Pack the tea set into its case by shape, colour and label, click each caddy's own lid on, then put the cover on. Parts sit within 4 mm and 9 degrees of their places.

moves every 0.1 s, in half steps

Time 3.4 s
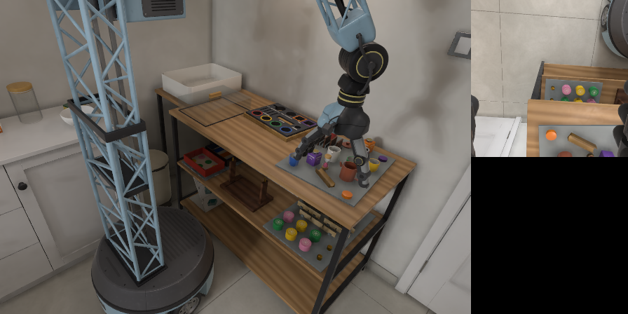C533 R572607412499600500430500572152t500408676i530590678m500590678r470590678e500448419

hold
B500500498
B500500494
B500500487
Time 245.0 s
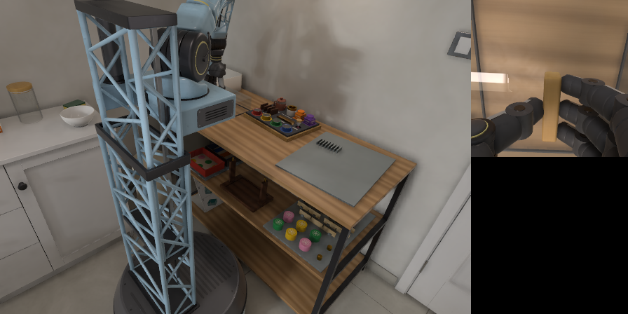C533 R480650641500600500432500573012t500483675i530519678m500518678r470518678e497493568

R500432500
R500402500
R508382497e513436451
R521380494e518436445
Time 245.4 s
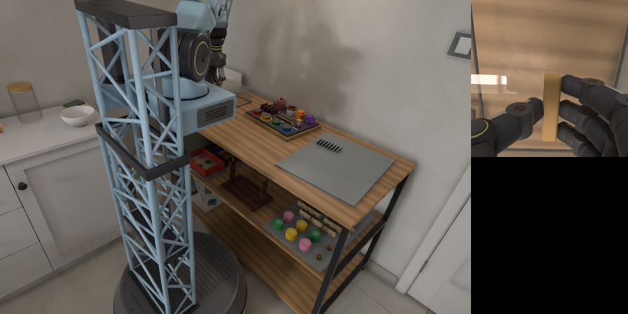C533 R480634641500600500432500573012t500483675i530518678m500518678r470518678e498483561

R540398487500492500500
R559428480500478500500
R576460476499466502500
R585480475499460502500
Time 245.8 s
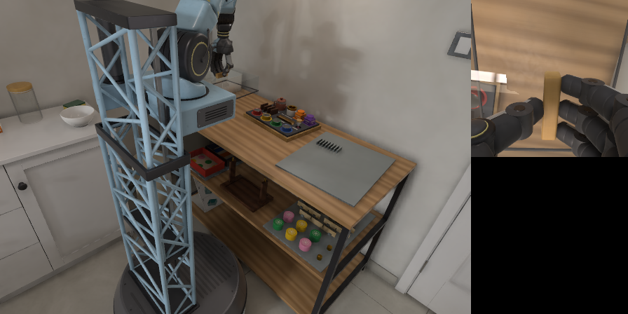C533 R491619638500600501423500564012t500483675i530519678m500518678r470518678e506474551

R586492473500458500500
R582498472498460499500
R582498472498460499500
R584496472500460500500
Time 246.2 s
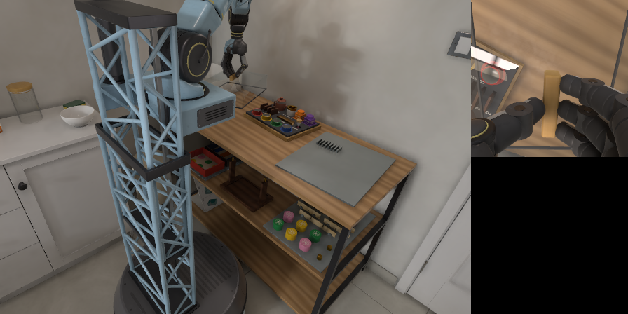C533 R508619633500600500408500540012t500483675i530518678m500518678r470518678e518475545

R584494472500460500500
R584494472500460500500
R582494475501460498500
R583496474501460498500
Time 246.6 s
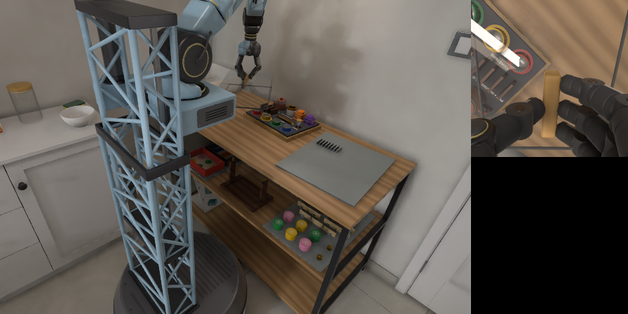C533 R525619628500600500401500512012t500483675i530518678m500518678r470518678e530477538

R583496471500460500500
R583496471500460500500
R583496474500460500500
R583494474501460498500
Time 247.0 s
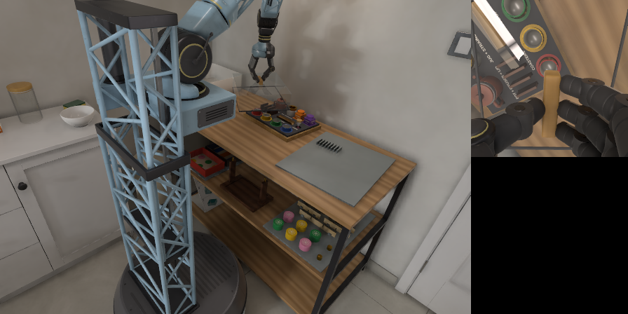C533 R541619623500600500401500484012t500483675i530518678m500518678r470518678e540480530

R583496474501460498500
R584496472500460500500
R583496474500460500500
R583498474500460500500
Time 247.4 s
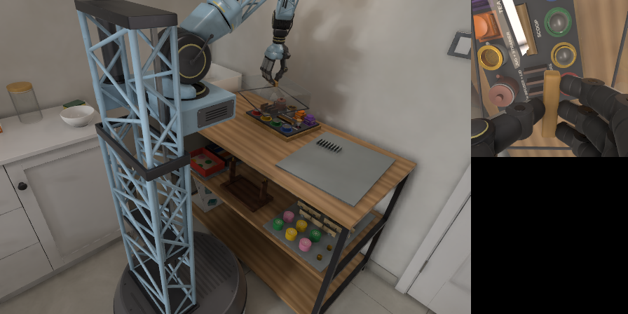C533 R558619618499600500410499457012t500483675i530518678m500518678r470518678e550484523

R577516474501464498500
R570540476500470497500
R550566482498480499500
R526578491
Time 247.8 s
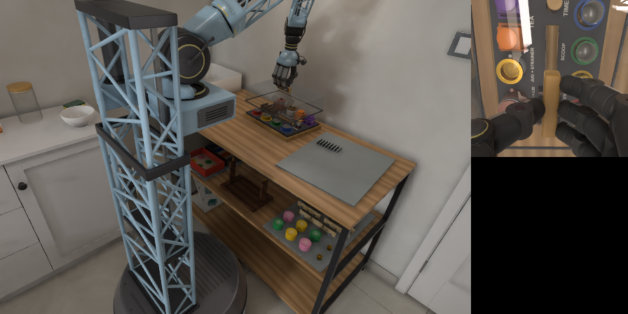C533 R572626614500600500421500439012t500483675i530518678m500518678r470518678e559492519

R508574497e521548515
R498556499
R498532499
R498512499
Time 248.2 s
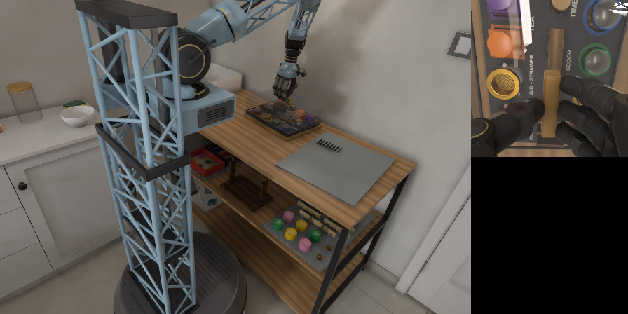C533 R573639613500600499421499438012t500483675i530518678m500518678r470518678e562500522

hold
hold
R500494500
R500494500501500498500
hold
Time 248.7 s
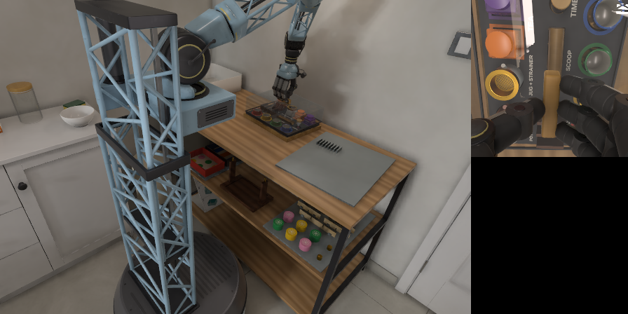C533 R573640613500600500421500438012t500483675i530518678m500518678r470518678e562500522

R500496500502500501500
R503498503499498504500
R503502503498496506500
R503506503
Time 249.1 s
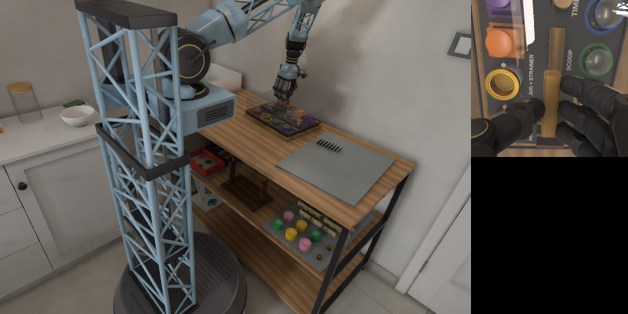C533 R574640614498600499422498437012t500483675i530518678m500518678r470518678e563502522

R500508500
R500508500
R500508500
R500508500
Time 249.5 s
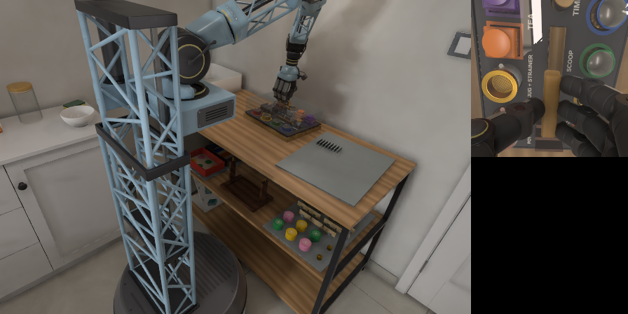C533 R574643614497600499422497437012t500483675i530518678m500518678r470517678e564504523

R498506499
R498506499
R500496500
hold
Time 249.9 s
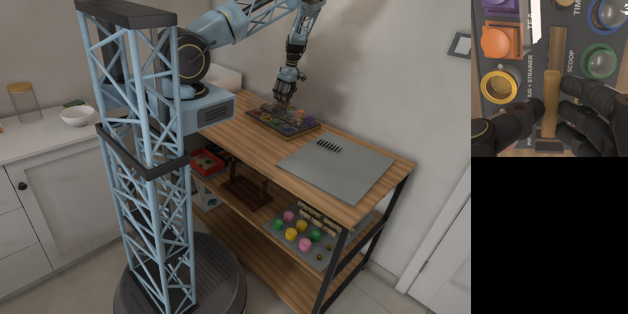C533 R573643614497600499422497437012t500483675i530518678m500518678r470517678e564505523

hold
hold
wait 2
R501482498
R501472498502500501500
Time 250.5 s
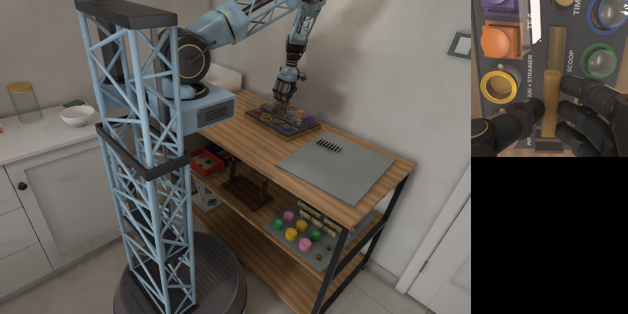C533 R573643614497600499422497437012t500483675i530518678m500518678r470517678e564504523

R501472498
hold
hold
hold
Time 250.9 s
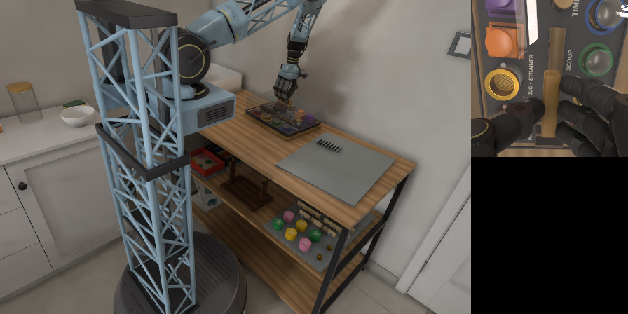C533 R574640614497600499422497437012t500483675i530518678m500518678r470517678e564503521

hold
hold
hold
R497496500
hold
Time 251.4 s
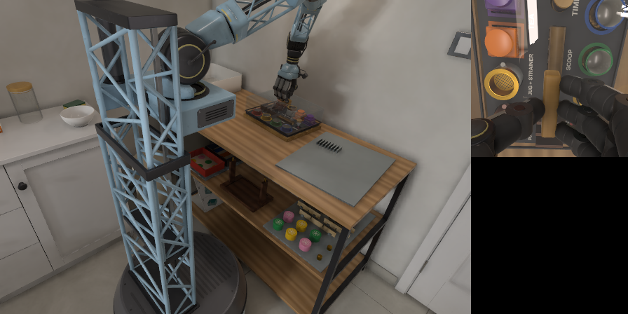C533 R574640614497600499422497437012t500483675i530518678m500518678r470518678e564503521

hold
hold
hold
hold
R497496500498500499500
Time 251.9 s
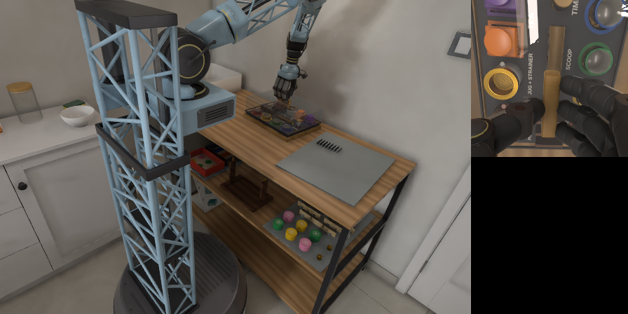C533 R573640614497600499422497437012t500483675i530518678m500518678r470518678e564503522

R497500500
R499504502
R501508498m500486495r500483493
R501508498
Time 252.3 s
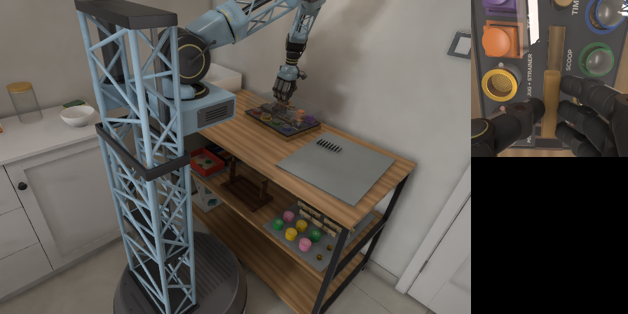C533 R573642614497600499422497437012t500483675i530518678m500518678r470517678e563504523

R501508498
R500508500
R501508498
R500496500
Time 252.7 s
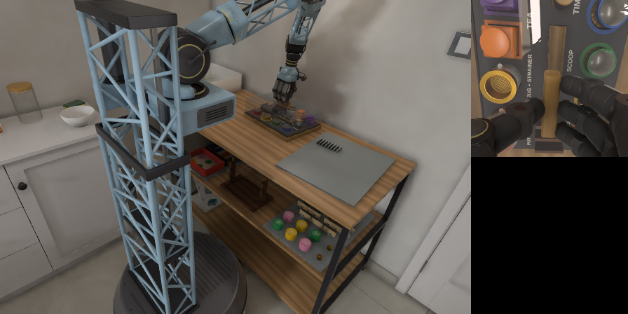C533 R573643614497600499422497437012t500483675i530518678m500518678r470517678e564505523

hold
hold
R500496497
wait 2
R501484498
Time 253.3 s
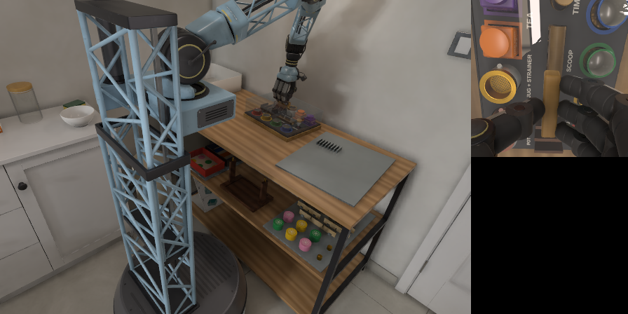C533 R573643614497600498422497437012t500483675i530518678m500518678r470517678e564505523

R500474500
R500474500
hold
R500494500
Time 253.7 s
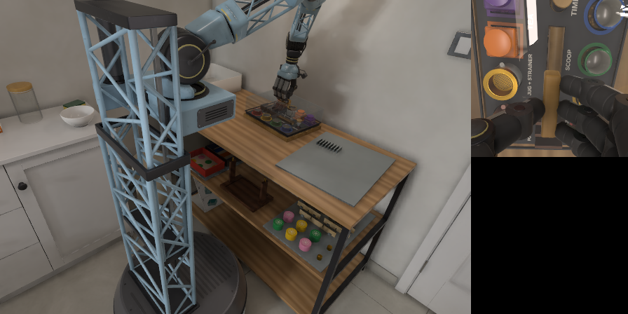C533 R573640614497600499422497437012t500483675i530518678m500518678r470517678e563503522

hold
hold
hold
hold
R500494500502500501500
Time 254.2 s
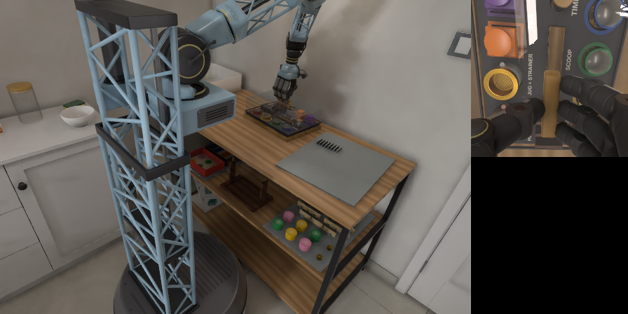C533 R573640614497600499422497437012t500483675i530518678m500518678r470517678e563503522

R500494500502498501500
R500498500
R498504499
R498508499
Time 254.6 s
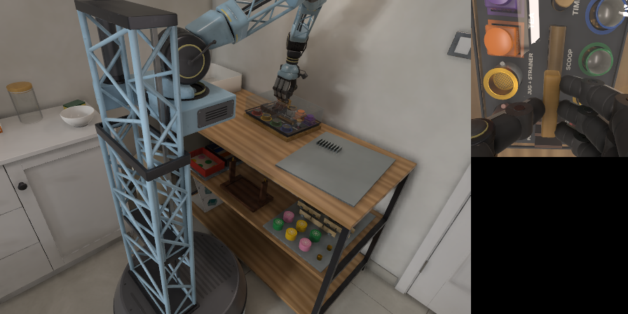C533 R573641614496600499423497436012t500483675i530518678m500518678r470517678e564503522

R498508499
R500510500
R500508500
R500508500
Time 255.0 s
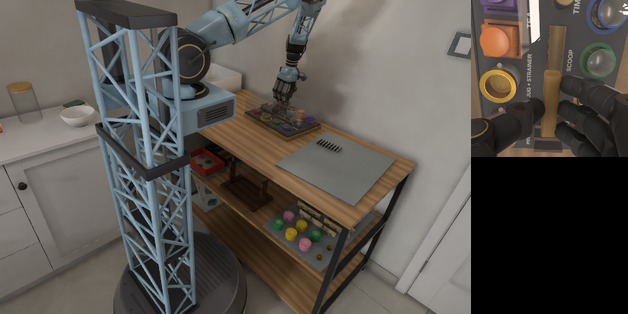C533 R573643614496600499423497437012t500483675i530518678m500518678r470517678e564505523

R500496500
hold
hold
hold
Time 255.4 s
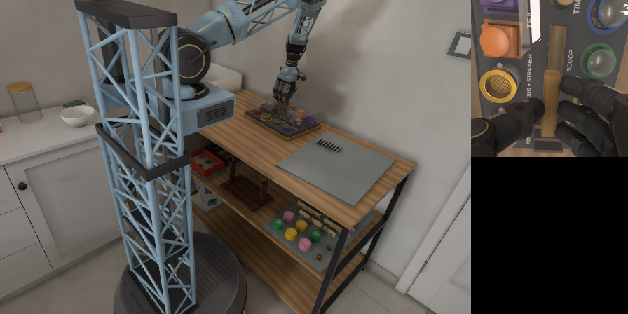C533 R573643614497600499423497437012t500483675i530518678m500518678r470517678e564505523

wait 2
R500482497
R500472497
R500472500
hold
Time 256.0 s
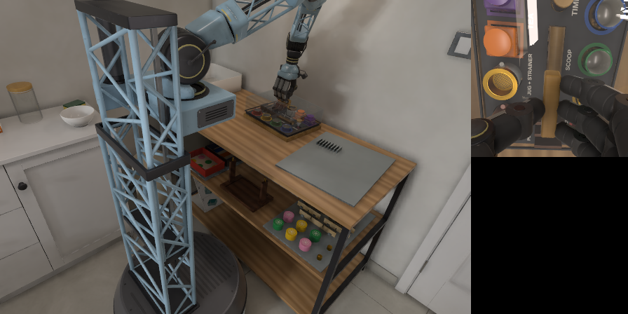C533 R573640614497600499423497437012t500483675i530519678m500518678r470517678e563503522

hold
hold
hold
R498494499
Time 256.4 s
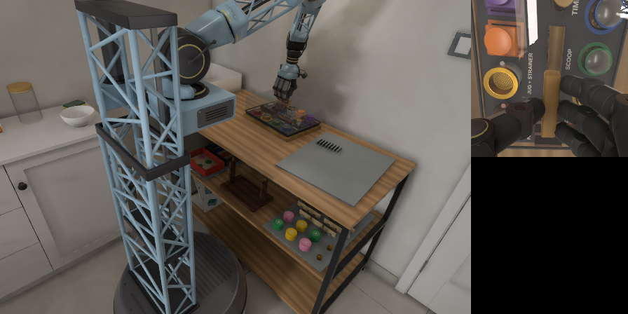C533 R573640614497600499423497436012t500483675i530518678m500518678r470517678e563503522

R498492499497502500500
R498494499
R497498500
R498504499
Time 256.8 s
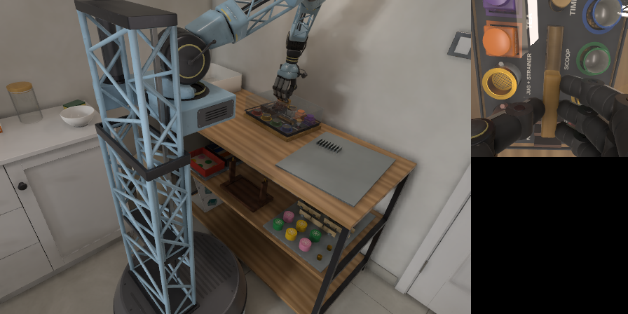C533 R573640614496600498422496437012t500483675i530518678m500518678r470517678e563503523

R500506500
R500508500
R500508500
R500508497
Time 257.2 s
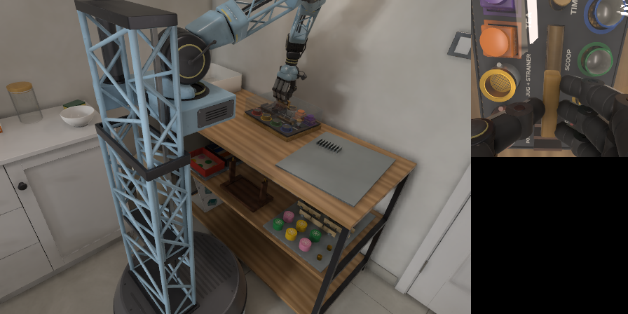C533 R573642614496600498422496437012t500483675i530518678m500518678r470517678e563504523

R501506498
R500508500
R500496500
hold
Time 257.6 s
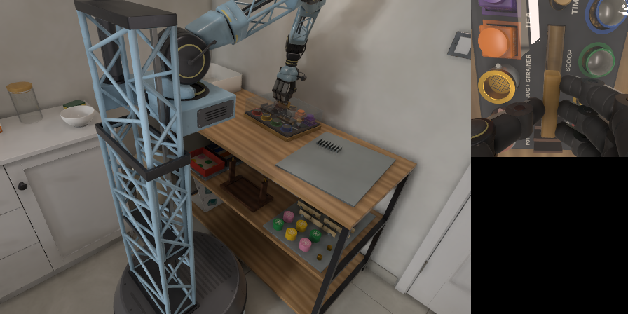C533 R573643614496600498422496437012t500483675i530518678m500518678r470517678e563505524

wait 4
R500500500t500523489i500487496m500488496r500485494
Rt500510496i500495498m500495498r500494497
Rt500499500i500501500m500501500r500501500
hold
Rt500499500
Ri500501500m500501500r500501500
Rt500498500i500502500m500502500r500502500
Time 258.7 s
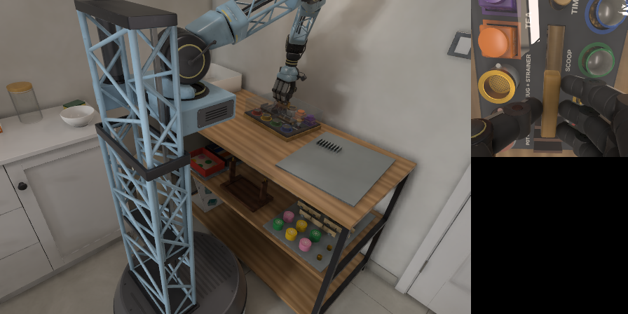C533 R573643614496600498422496437017t500480676i530521678m500520678r470520679e563505524

Rt500493500i500506500m500506500r500506500
Rt500490500i500506500m500506500r500506500
Rt500493500i500504500m500504500
Rt500497500i500501500
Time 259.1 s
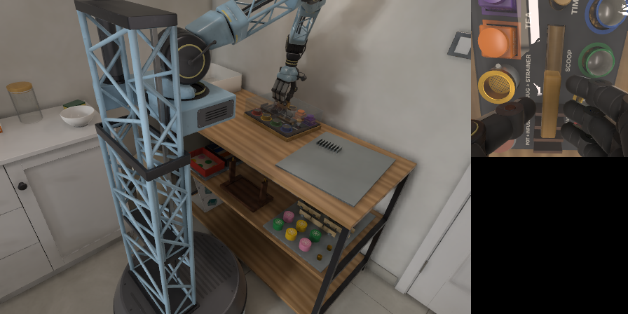C533 R573643614496600498422496437030t500472676i530526678m500526678r470526679e563505524

hold
R500496500
R498478499
R497452497
R492420494
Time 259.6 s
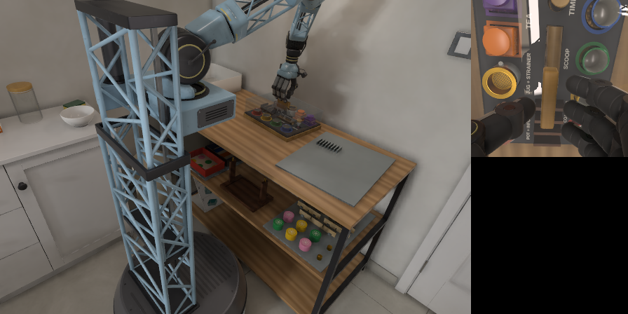C533 R573637613497600498422496437030t500472676i530526678m500526678r470526679e563502522

R485398487
R473390479
R465398476
R469418478
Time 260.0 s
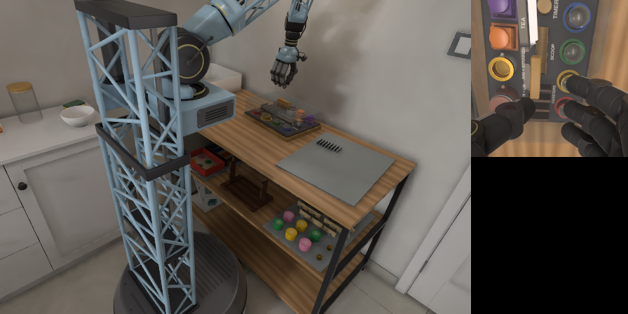C533 R567617609497600498422497437031t500472676i530526678m500526678r470526679e557487515

R476442482
R487468491
R495488496
hold
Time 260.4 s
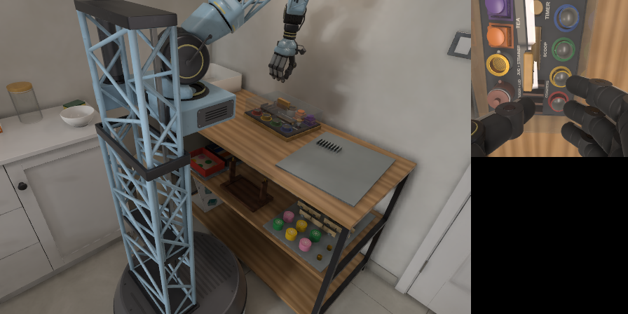C533 R565611608497600498422496437031t500472676i530526678m500526678r470526679e555481511

hold
hold
hold
hold
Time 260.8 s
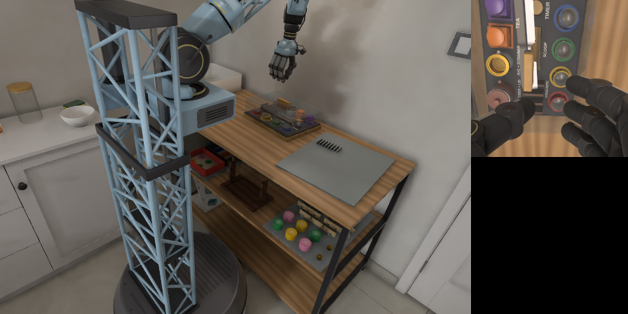C533 R565611608497600498422496437031t500472676i530526678m500526678r470526679e555481512

hold
hold
hold
hold
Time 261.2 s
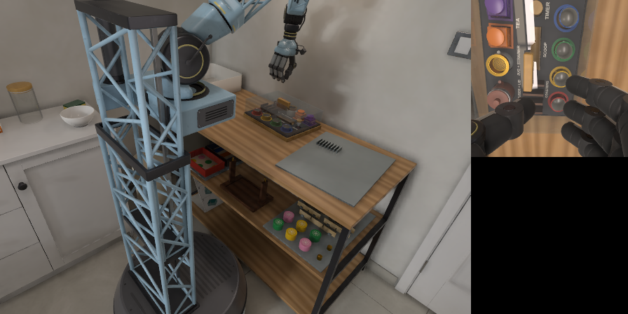C533 R565611608497600498422496437031t500472676i530526678m500526678r470526679e555481512

done
